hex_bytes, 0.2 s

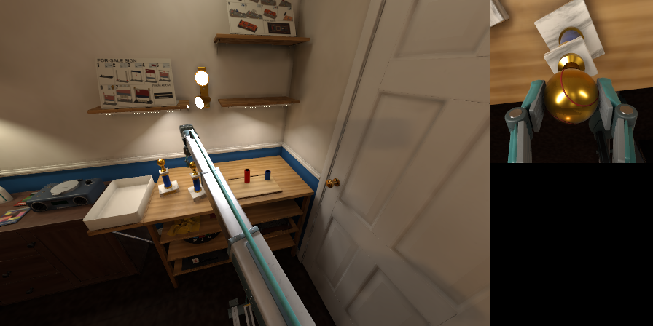R -332 538 900, 0 100 0, 99 0 15, 50. Camera 783, 0 50 86, 100 0 0

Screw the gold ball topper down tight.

800800800801800D4C948
